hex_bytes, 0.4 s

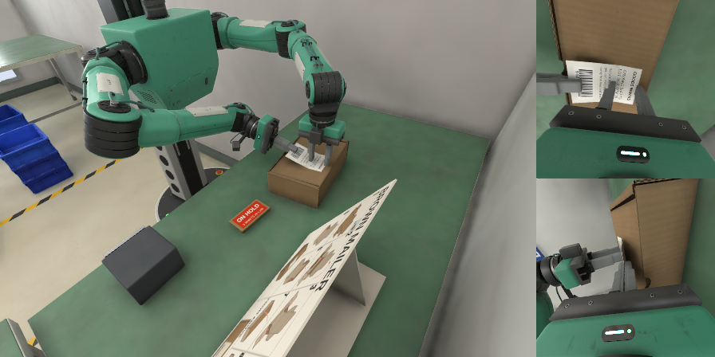R 42 463 653, 82 31 -48, -26 95 16, 0. L 114 468 609, 0 100 1, 86 1 -51, 36. Base. Camera 1339, -5 66 75, 100 7 0

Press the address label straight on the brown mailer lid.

80380180080B8007F6DD18007FF8237EF7F3801B63800800800
